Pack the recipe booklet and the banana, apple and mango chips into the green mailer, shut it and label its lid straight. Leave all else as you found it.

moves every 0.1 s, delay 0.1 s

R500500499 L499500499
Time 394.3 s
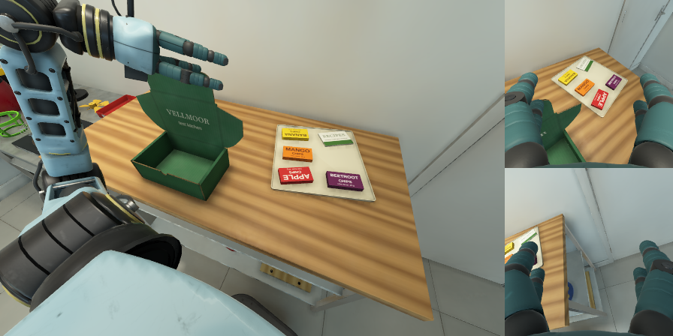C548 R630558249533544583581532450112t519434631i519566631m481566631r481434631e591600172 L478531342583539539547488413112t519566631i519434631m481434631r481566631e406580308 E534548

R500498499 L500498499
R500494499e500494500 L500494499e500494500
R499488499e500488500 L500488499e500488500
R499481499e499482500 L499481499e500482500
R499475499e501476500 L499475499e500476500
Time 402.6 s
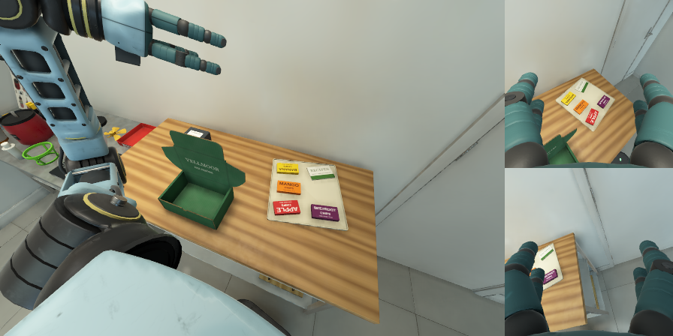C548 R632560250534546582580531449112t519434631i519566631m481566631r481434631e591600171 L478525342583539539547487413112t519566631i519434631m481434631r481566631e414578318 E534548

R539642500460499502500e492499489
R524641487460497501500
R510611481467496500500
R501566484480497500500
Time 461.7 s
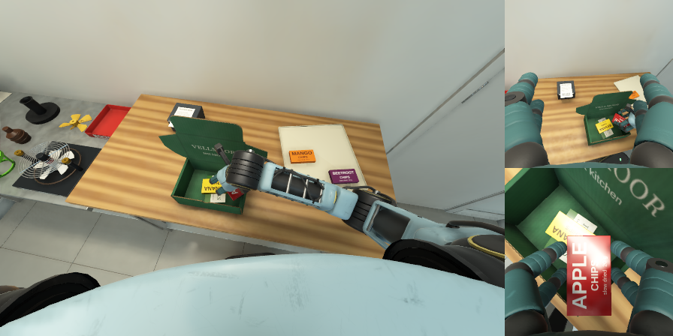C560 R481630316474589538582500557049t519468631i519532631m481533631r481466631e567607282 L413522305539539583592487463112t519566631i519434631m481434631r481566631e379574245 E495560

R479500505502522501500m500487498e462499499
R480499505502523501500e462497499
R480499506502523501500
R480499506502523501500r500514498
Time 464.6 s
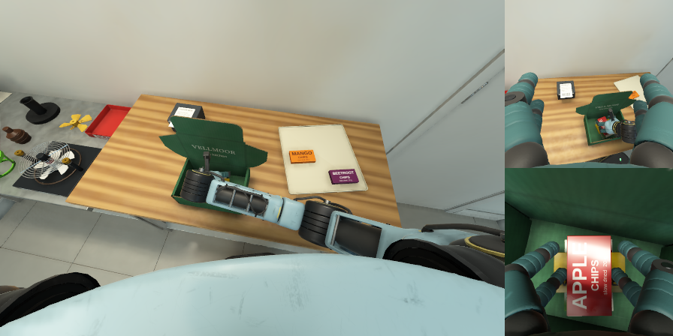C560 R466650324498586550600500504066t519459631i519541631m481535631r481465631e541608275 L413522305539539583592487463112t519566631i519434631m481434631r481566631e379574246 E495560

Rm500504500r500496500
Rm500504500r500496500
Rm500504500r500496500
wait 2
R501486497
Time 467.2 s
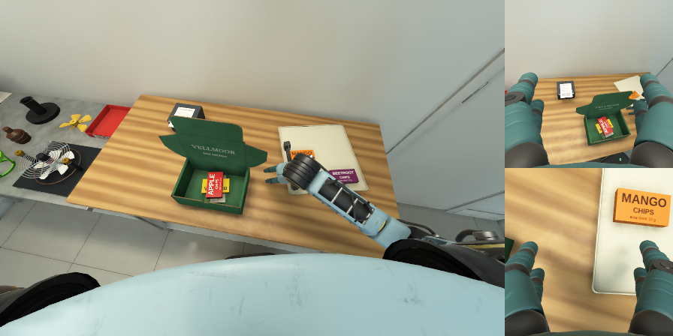C560 R531644330501589546598491515112t519434631i519566631m481566631r481434631e591609259 L413522305539539583592487463112t519566631i519434631m481434631r481566631e379574246 E495560

R544487547503505506500
R541489545503505506500
R536495542503505505500
R526506535502504504500
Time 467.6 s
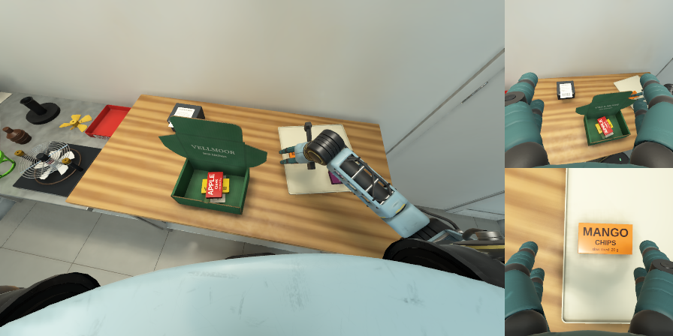C560 R545640347498588548600497509112t519434631i519566631m481566631r481434631e596604263 L413522305539539583592487463112t519566631i519434631m481434631r481566631e379574246 E495560

R516517527
R508523519
R502523512e494503505
R500516506
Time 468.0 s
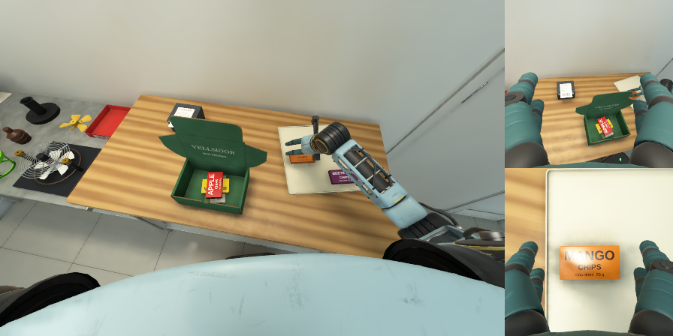C560 R551646356497587549600500506112t519434631i519566631m481566631r481434631e596603265 L413522305539539583592487463112t519566631i519434631m481434631r481566631e379574245 E495560

R500508502501500500500
R500502500
hold
hold
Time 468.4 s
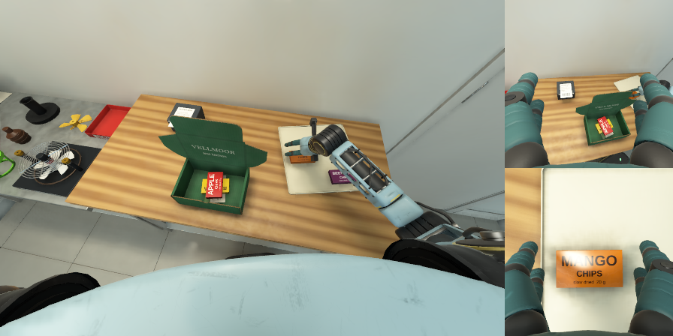C560 R551649358497587550600500506112t519434631i519566631m481566631r481434631e595604266 L413522305539539583592487463112t519566631i519434631m481434631r481566631e379574246 E495560

hold
R501506500
R502512502500499500500
R502517503
R501517502
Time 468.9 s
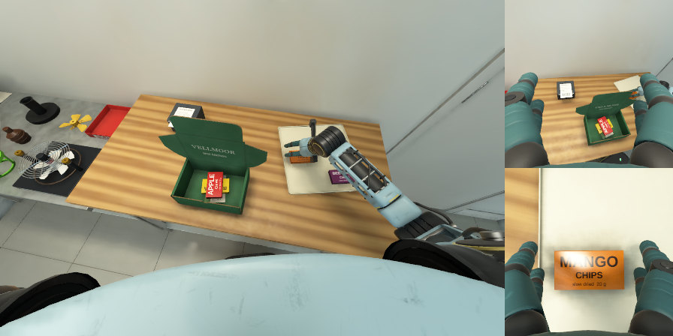C560 R551651358497587550600500507112t519434631i519566631m481566631r481434631e595604266 L413522305539539583592487463112t519566631i519434631m481434631r481566631e379574246 E495560

R500512501
hold
hold
Rt500506500i500494500m500494500r500506500
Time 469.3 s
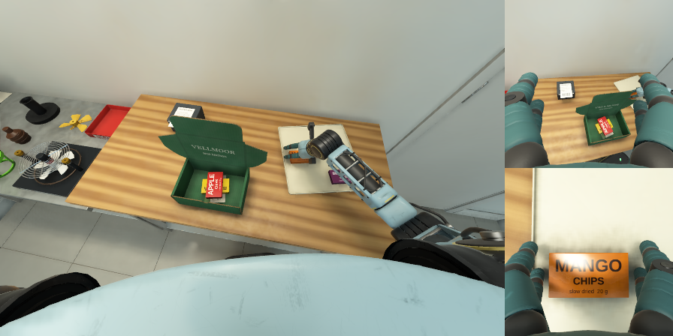C560 R551655359496587550600500507112t519434631i519566631m481566631r481434631e593605266 L413522305539539583592487463112t519566631i519434631m481434631r481566631e379574245 E495560

Rt500507501i500495501m500495501r500505501
Rt500505502i500491503m500491503r500509503
Rt500504499i500497499m500496499r500503499
Rt500502499m500498499r500502499
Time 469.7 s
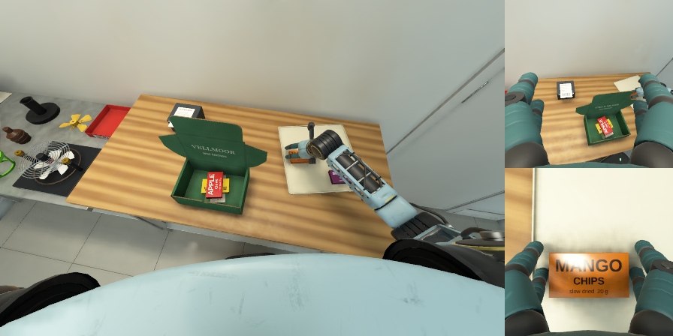C560 R551655359496587550600500507103t519440633i519559633m481560633r481440633e593605266 L413522305539539583592487463112t519566631i519434631m481434631r481566631e379574246 E495560

Rm500500498
Rt500503499i500498499m500497499r500503499
Rt500503500i500496500m500496500r500504500
Rt500502501i500497501m500497501r500502501
Rt500506501i500489502m500489502r500510502
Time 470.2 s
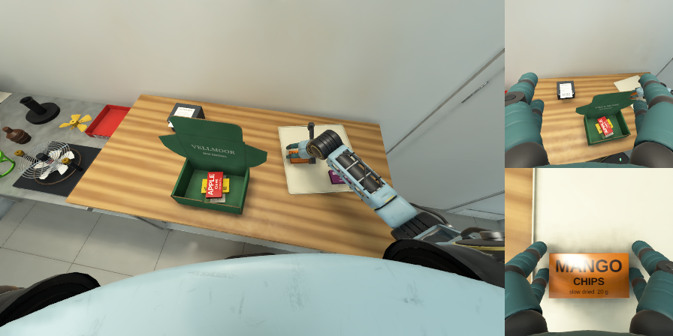C560 R551655359496587550600500507096t519445631i519556631m481557631r481443631e593605266 L413522305539539583592487463112t519566631i519434631m481434631r481566631e379574246 E495560

Rt500511502i500482503m500481503r500519503
Rt500513501i500480501m500478502r500523502
Rt500508501r500521502
Rt500491498i500512497m500500499r500501499
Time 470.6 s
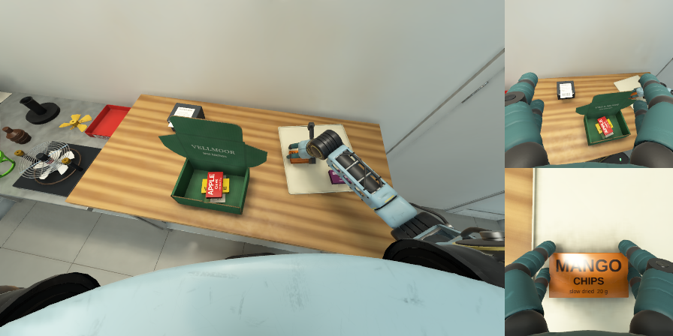C560 R551655359496587550600500507072t519454633i519542634m481555632r481444632e593605266 L413522305539539583592487463112t519566631i519434631m481434631r481566631e379574246 E495560

Ri500517498r500501499
Rm500499499
hold
Rr500504500e505495503
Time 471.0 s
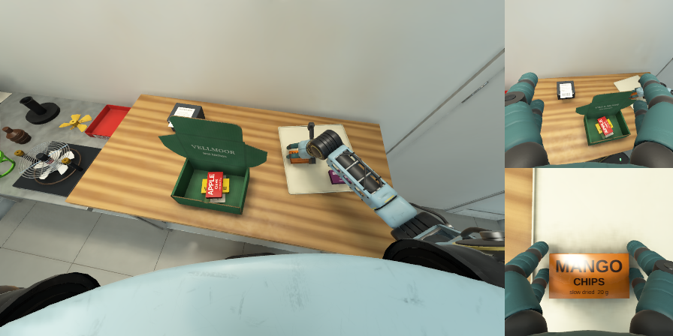C560 R551655359496587550600500507091t519446631i519552632m481557630r481443631e593605266 L413522305539539583592487463112t519566631i519434631m481434631r481566631e379574245 E495560

Rm500496500e513487509
Re520479515
Rm500495501r500504501e522475519
Rr500505501e521473520
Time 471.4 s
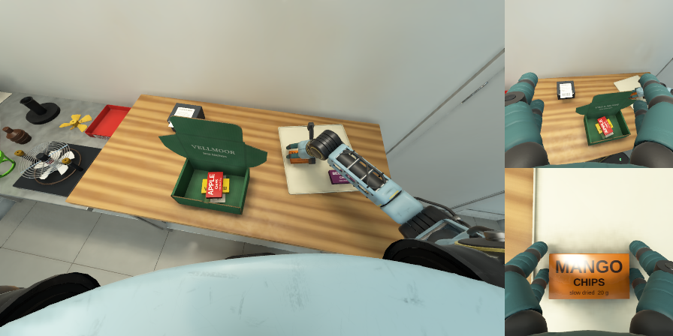C560 R551655359497587550600500507093t519445631i519554631m481557630r481444630e597602269 L413522305539539583592487463112t519566631i519434631m481434631r481566631e379574246 E495560

R502495499m500495502e517476516
R502488499m500494502r500506501e512482511
R500480497
R498473494
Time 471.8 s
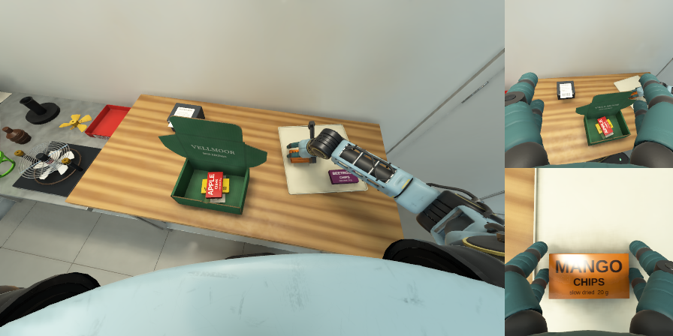C560 R551653359497587550600500507093t519445631i519554631m481556631r481444630e603593274 L413522305539539583592487463112t519566631i519434631m481434631r481566631e379574245 E495560

R491473485500499500500m500493501r500507501
R483479473500498500500
R474487461500497500500r500507502
R469492452m500493501r500508502
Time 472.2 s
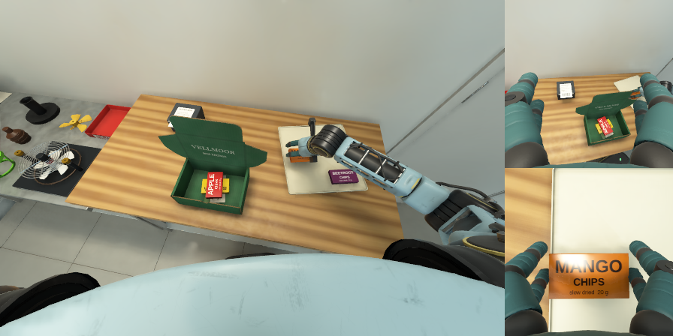C560 R547645353496586550600500508093t519445631i519554631m481556631r481444630e605591274 L413522305539539583592487463112t519566631i519434631m481434631r481566631e379574245 E495560

R465495447500497500500m500492501e498508490
R464495445500497500500e495510491
R464496445500497500500m500492502e492512492
R464496445500497500500r500509502
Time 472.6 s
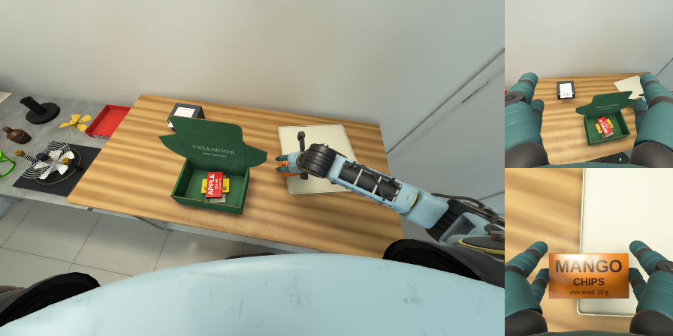C560 R537643338495586550599500511093t519445631i519554631m481556631r481444631e605593270 L413522305539539583592487463112t519566631i519434631m481434631r481566631e379574246 E495560

R464494448501497500500m500492502
R464491452501497500500m500491502r500509502
R463483461503498500500
R463474474506499501500m500490501
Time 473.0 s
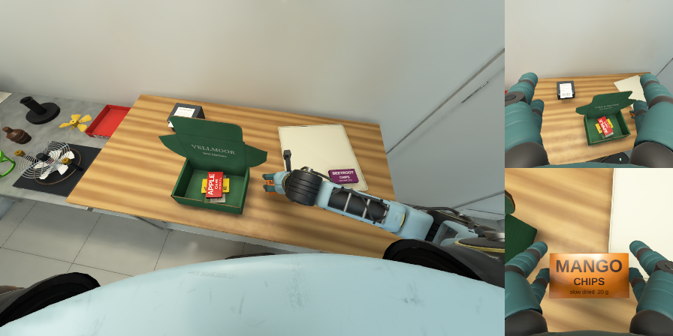C560 R523641318493586551599499515093t519445631i519554631m481556631r481444631e601599267 L413522305539539583592487463112t519566631i519434631m481434631r481566631e379574246 E495560

R460469488507501501500r500510501e461519513
R456470499506502501500e452517520
R450477505504503501500m500490501e442516523
R445487508500503501500e435514521
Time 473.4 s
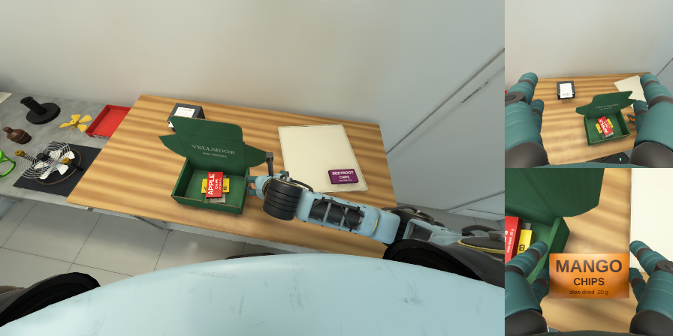C560 R509631315493582557599499514093t519445631i519554631m481556631r481444631e588606270 L413522305539539583592487463112t519566631i519434631m481434631r481566631e379574246 E495560

R441494509498504501500e432509518
R438499509496504501500m500489501r500511501e431503515
R437501509495504501500r500511502e431497512
R436503509495504501500e432492509
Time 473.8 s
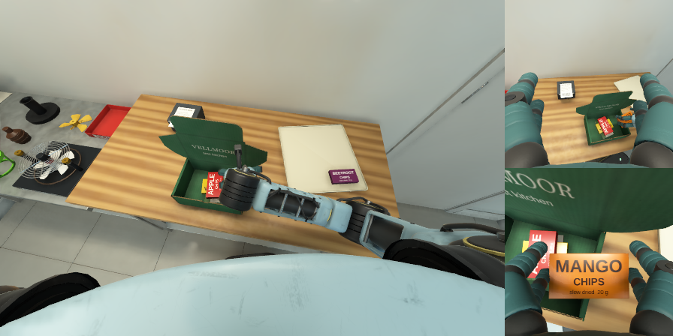C560 R489629318496583556600499509093t519445631i519554631m481556631r481444631e565610276 L413522305539539583592487463112t519566631i519434631m481434631r481566631e379574246 E495560

R441503508495503501500m500489502e438489506
R449503507496503501500m500489502r500512502e448487504
R464502505497502501500
R481501502m500488502
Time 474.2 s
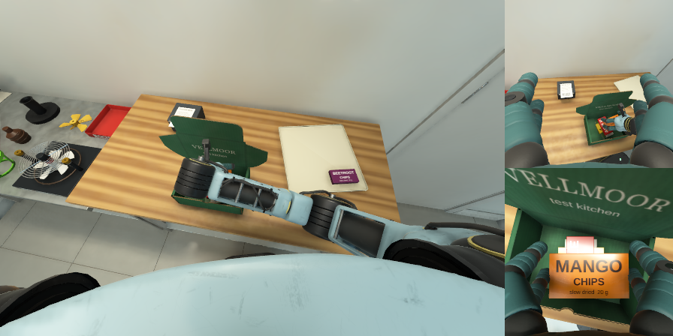C560 R469630321499586551600499504093t519445631i519554631m481556631r481444631e544607279 L413522305539539583592487463112t519566631i519434631m481434631r481566631e379574245 E495560

hold
Rr500512502
hold
Rr500513502
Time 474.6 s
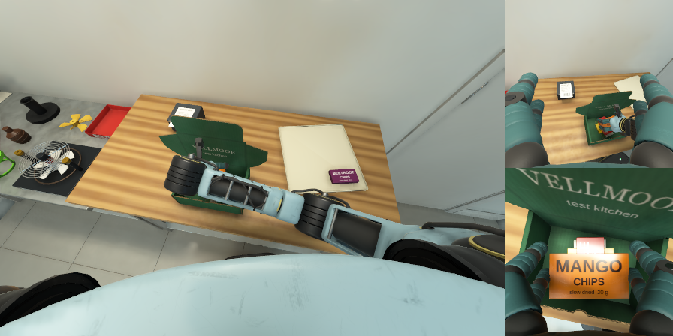C560 R466630321498587550600500504093t519445631i519554631m481556631r481444631e539605279 L414522305539539583592487463112t519566631i519434631m481434631r481566631e379574246 E495560

Rm500487502r500513501
R501507501
R502518504
R503528506
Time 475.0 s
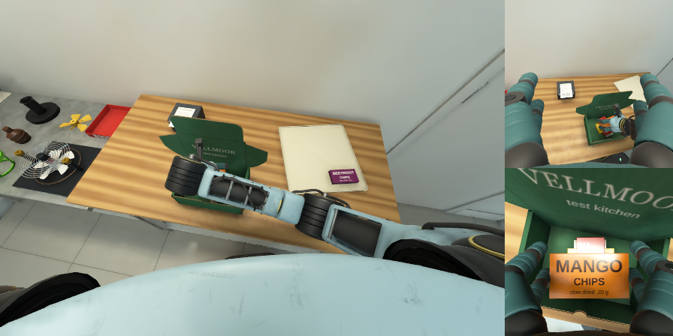C560 R466632321498587550600500504093t519445631i519554631m481556631r481445631e539605279 L413522305539539583592487463112t519566631i519434631m481434631r481566631e379574246 E495560

R503533507m500486502
R503532505
R503527503t500499500i500502500m500487502r500512502
R502518501t500492501i500509500m500496504r500504504
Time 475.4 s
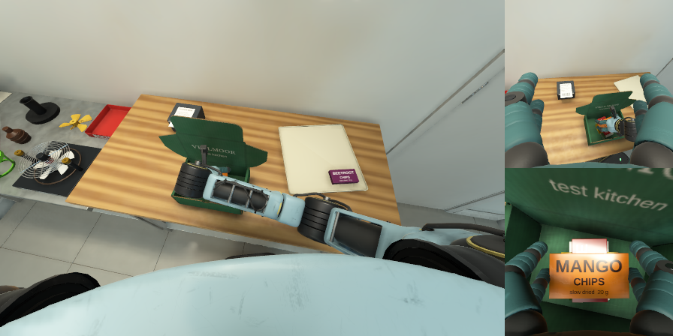C560 R466641324498587550600500504093t519445631i519554631m481556631r481445631e540607277 L413522305539539583592487463112t519566631i519434631m481434631r481566631e379574246 E495560

Rt500492500m500497504r500502504
Rm500498503r500501503
Rm500499502r500501502
Rt500499500m500500501r500500501
